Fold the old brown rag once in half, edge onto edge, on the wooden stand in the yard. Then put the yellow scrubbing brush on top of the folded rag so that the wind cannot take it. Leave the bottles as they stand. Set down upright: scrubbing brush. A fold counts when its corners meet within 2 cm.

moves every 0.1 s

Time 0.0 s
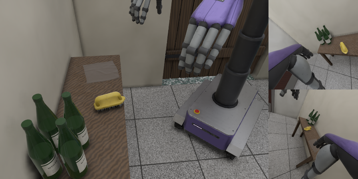C541 R527622562500600500437500423168t526481716i537682718m507683719r478684713l451681680e633558677 L562602417500600500563500578168t526518716i537318718m507317719r478316713l451319680e698506400

R501499501 L501498501
L501499501i499500500m500503500
Li496500500m500534497r500518502l500504502
Li493500499m501577474r501572489l503539511
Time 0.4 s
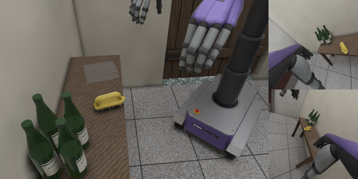C541 R527622562500600500437500423168t526481716i537682718m507683719r478684713l451681680e633558677 L562602417500600500563500578164t526518716i534318718m507339718r478328714l451323682e698506399

Li492500499m503594433r503603448l510593492
Li494499499m503567425r504587407l513605443
Lm503528447r504539419l509567421
Ll502518438
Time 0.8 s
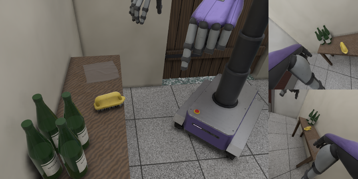C541 R527622562500600500437500423168t526481716i537682718m507683719r478684713l451681680e633558677 L562602417500600500563500578122t526519716i527317717m511424639r482430621l463435621e698506399

Lm501501489l500499477
Lm500500492r500500497l502500494
Ll501500497
Ll501500497
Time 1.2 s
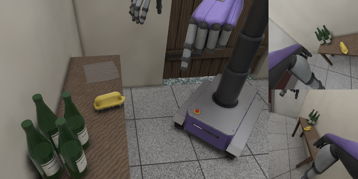C541 R527622562500600500437500423168t526481716i537682718m507683719r478684713l451681680e633558677 L562602417500600500563500578122t526519716i527317717m511424630r483430616l463433608e698506399

hold
Rt500501500i500499500m500499500r500499500 Lt500499500i499504501l500498497
R499499499t500509501i500491501m500491500r500491500l500494504 L500499503499501500500t500491501i499517502
R497498496t500512501i500486501m500488500r500488500l500491505 L498499506498502500500t500488501i500519502l500499498
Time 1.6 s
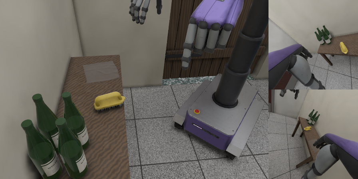C541 R526621562500600500437500423163t526487717i537676719m507678719r478678713l451677682e632558677 L562602417500600499564500577110t526513717i526329719m511424630r483430616l462431604e698506399

R492496491t500515501i500487500m500488500r500488500l500493504 L494498512497505501500t500484501i500515501
R486495484t500513500i500489500m500488500r500488500 L490498518495508501500t500487500i500512500
R481493478t500513500i500488500m500488500r500488500l501492503 L487498524493511501500t500487500i500512500
R478491474t500513500i500488500m500488500r500488500l501493503 L484498528492513502500t500487500i500511500e481497511
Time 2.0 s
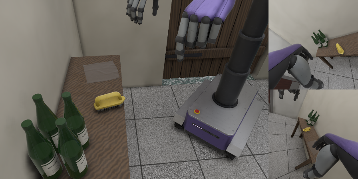C541 R520620554500600501437501423129t526505717i537659719m507662719r478662713l452668686e624562672 L557602424498600492573507568084t526495717i526347719m511424630r483430616l462432604e695506402

R477491473t500513500i500488500m500488500r500488500 L483497530491514502500t500487500i500512500
R477490472t500512500i500488500m500488500r500488500l500493503 L483496530491514502500t500488500i500512500
R476490473t500511500i500488500m500488500r500488500l500485504 L484497530492514502500t500489500i500512500
R475490473t500510500i500488500m500488500r500488500l500480503e463513461 L484498529493514502500t500489500i500505500e484497511
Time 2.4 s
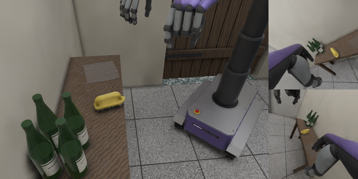C541 R510616542501600501437502422099t526520718i537643719m507646719r478647713l452654691e609568660 L549600435493597479585517549061t526480718i526361720m511424630r483430616l462432604e688504406

R475491474t500509500i500490500m500488500r500488500l500485501 L485499529493514502500t500490500i500505500e484496511
R474490474t500507500i500495500m500495500r500495500l500490500 L484498529492514502500t500499500r500500499e485497511
R473490476t500502500i500497500m500495500r500495500l500496500 L484497529492514502500t500496500i501510499m500500496r500499496l501499497e486498511
R471490478t500502500m500497500l500497500 L485498529492514502500t500501500i500501500m500499500r500499500l501500500e486498511
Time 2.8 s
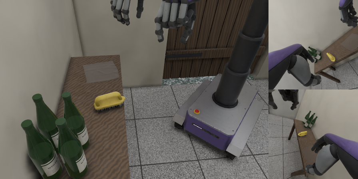C541 R498612531501600502437502422083t527527718i537636719m507637719r478638713l452641691e596571648 L541600447485594469593524528051t526474718i527368719m511424628r483429613l463431603e681502410

R471490479498499502500t500499500i500498500m500499500 L484498529493514503500t500493500i500506500m500500498r500500499l501500499e487498511
R472491480498497502500t500506500i500496500m500498500 L485499528493514502500t500498500i500496500m500500503r500500502l500501502
R473491483499494503500t500502500i500499500m500499500 L485498528493515502500i500498500e492506511
R474491486499490504500t500507500i500497500m500497500 L485498528493515502500m500500502e500520512
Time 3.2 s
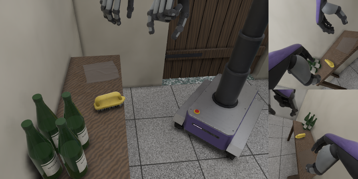C541 R485609522500600502443502418077t527530718i537633719m507635719r478636713l452640691e581569639 L533599458476589462596527504050t527471718i527366719m511424630r483430615l462432604e675501415

R474492487499488505500t500498500i500502500m499500500 L485498528493514503500e504529514
R474492488498488505500m500501500 L485498528493514503500e506532516
R474493489498488504500 L485499527492514503500e507532516
R473492490498488504500 L485499526492514504500e507530516
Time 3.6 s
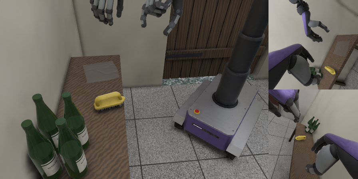C541 R474606516495600503460501408080t526529718i537635719m507635719r478636713l452640691e566563637 L525598469467584457594528481050t527471718i527365719m511424630r483430615l462432604e676512422

R473493491499488504500 L485499527493514504500e507529517
R472492492499488504500 L485498527493515504500e506527518
R473493493498488504500 L485498527493515504500e505525518
R472493494498488504500 L485499526492514504500e503523519
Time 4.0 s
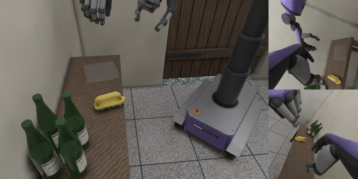C541 R461604512491600502478500402080t527529718i537635719m507635719r478636713l452640691e552556633 L517597480455577455587526458050t527471718i527365719m511424630r483430615l462432604e677522429

R472493495498488504500 L485499526493514504500e502520519
R471493495499488504500 L485499526493514504500e500517519
R472493495499488504500 L485498524493514503500e496509515
R473493496499489504500 L486499524493514503500e494505514
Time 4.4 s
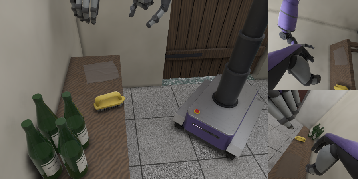C541 R448601509486599501498500400080t527529718i537635719m507635719r478636713l452640691e540548628 L509596491444570456575521438050t526471718i527365719m511424630r483430615l462432604e676527436

R476494497499490503500 L487498522494513503500e492500511
R480495498499492503500 L490499518495511503500e492497509
R486496498499494503500 L493499513497508502500e494498507
R492497499499497503500 L496499508499505501500e496500506
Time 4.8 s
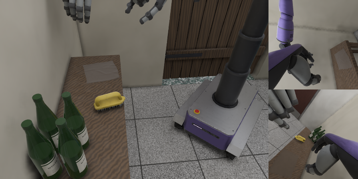C541 R440599507484599499510500401080t527529718i537635719m507636719r478636713l452640691e533542622 L504596499436566459565518426050t527471718i527365719m511424630r483430615l462432604e673528441

R497498500499499502500 L499500504e497500503
Le498499501
hold
hold
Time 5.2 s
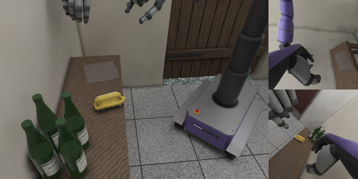C541 R439599507483598498511500401080t527529718i537635719m507635719r478636713l452640691e532542622 L504596499436566460564518426050t527471718i527365719m511424630r483430615l462432604e673529441

hold
hold
L502499501
R502499502 L503499502
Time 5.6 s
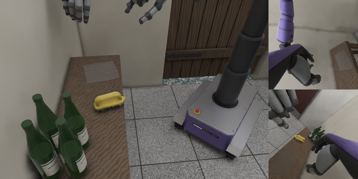C541 R439599507482598498510500401080t527529718i537635719m507635719r478636713l452640691e532542622 L504596499436566461564519426050t527471718i527365719m511424630r483430615l462432604e674529441

hold
R502499502
hold
hold
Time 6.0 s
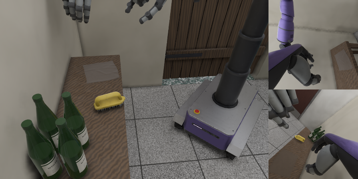C541 R439599507482598498510500401080t527529718i537635719m507635719r478636713l452640691e533543622 L504596499436566460565519426050t527471718i527365719m511424630r483430615l462432604e674529441

L501499501
hold
hold
Re494499482 Le495497499
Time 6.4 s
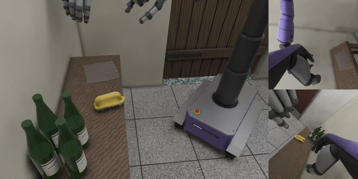C541 R439599507482598498510500401080t527529718i537635719m507635719r478636713l452640691e533543622 L504596499436566460565519426050t527471718i527365719m511424630r483430615l462432604e674529441

hold
R501499501e492502483 Le494499497
Re491503483 Le494500496
Re491505483 Le494501496
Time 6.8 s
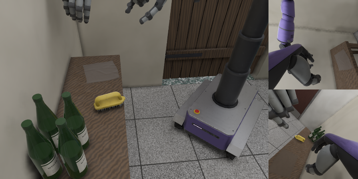C541 R439599507483598498510500401080t527529718i537635719m507635719r478636713l452640691e532545622 L504596499436566460565518426050t527471718i527365719m511424630r483430615l462432604e673530440

R501498501e492504483 Le494501496
Re491505483 L501498502e493500495
Re491506483 L501499501499500500500e493501495
Re490507483 Le493502495
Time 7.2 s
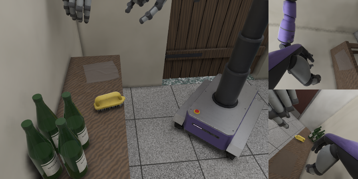C541 R439599507482598498510500401080t527529718i537635719m507635719r478636713l452640691e531549622 L504596499436565460564518426050t526471718i527365719m511424630r483430615l462432604e672533438

Re490507483 Le494503494
Re489508483 Le493503494
Re489509483 Le493504493
Re489510483 Le493504493
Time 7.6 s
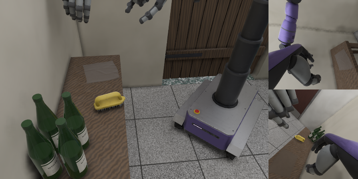C541 R439599507482598498510500401080t527529718i537635719m507635719r478636713l452640691e529554623 L504596499436565460564518426050t527471718i527365719m511424630r483430615l462432604e671536435

R501499501e489511483 Le493505493
Re489511483 L501499502e493505493
Re489511482 Le494505493
Re489510482 Le494505494
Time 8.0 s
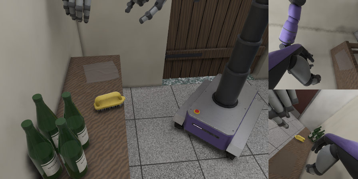C541 R439599507482598498510500401080t527529718i537635719m507635719r478636713l452640691e526560622 L504595499435565460564518426050t526471718i527365719m511424630r483430615l462432604e669540432

Re489510483 Le494505494
R501499501e489511483 L501499501e494505494
Re489511482 Le494506494
Re489511482 Le495506494
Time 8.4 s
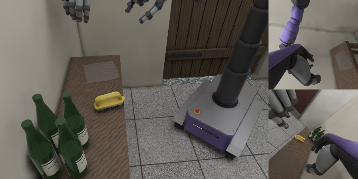C541 R439599507482598498510500401080t527529718i537635719m507635719r478636713l452640691e524566622 L504595499435565460564518426050t526471718i527365719m511424630r483430615l462432604e668543430

Re489511483 Le495506494
Re489511483 Le495506494
Re489511482 Le495506494
Re489511482 Le495506495
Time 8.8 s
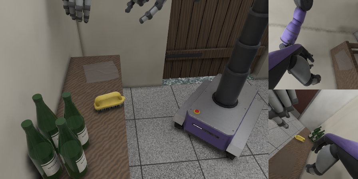C541 R439599507482598498510500401080t527529718i537635719m507635719r478636713l452640691e521572621 L504595499436565460564518426050t527471718i527365719m511424630r483430615l462432604e666547427

Re490510482 Le495507495
Re490509483 Le496507495
Re490509483 Le496507495
Re490510482 L501499501500500500500e496507495
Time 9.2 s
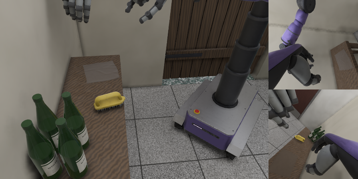C541 R439599507482598498510500401080t527529718i537635719m507635719r478636713l452640691e518578619 L504595499435565460564518426050t526471718i527365719m511424630r483430615l462432604e664550425

Re490510482 Le496507495
Re490510483 Le496507495
Re490510483 L501500501e496508496
Re490510483 Le496508496
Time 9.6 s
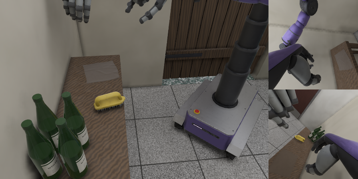C541 R439599507482598498510500401080t527529718i537635719m507635719r478636713l452640691e515583618 L504596499435565460564518426050t526471718i527365719m511424630r483430615l462432604e663554424

Re490510482 Le496508496
Re491510482 Le496508496
Re491509482 Le497508497
Re491508483 Le497508497
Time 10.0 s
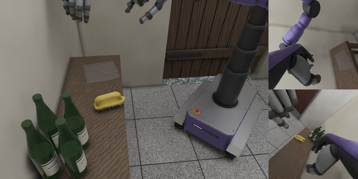C541 R439599507482598498510500401080t527529718i537635719m507635719r478636713l452640691e512589616 L504595499435565460564518426050t526471718i527365719m511424630r483430615l462432604e661557422

R501500501e492507484 Le497508497
Re493506484 Le498507498
Re494505485 L500500501e498506498
Re494504485 Le499506498
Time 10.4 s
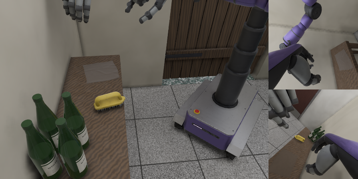C541 R439599507482598498510500401080t527529718i537635719m507635719r478636713l452640691e510592614 L504595499436565460564518426050t526471718i527365719m511424630r483430615l462432604e660560421

Re495504486 Le499507498
Re495503486 Le500506498
Re495502486 Le500505498
hold
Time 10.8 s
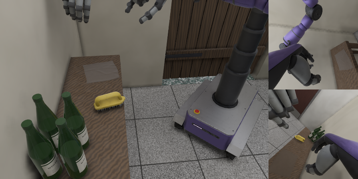C541 R439599507482598498510500401080t527529718i537635719m507635719r478636713l452640691e509594613 L504596499435565460564518426050t526471718i527365719m511424630r483430615l462432604e659562421

R501500501e497501488 Le501504498
Re497500488 L501500501
hold
hold
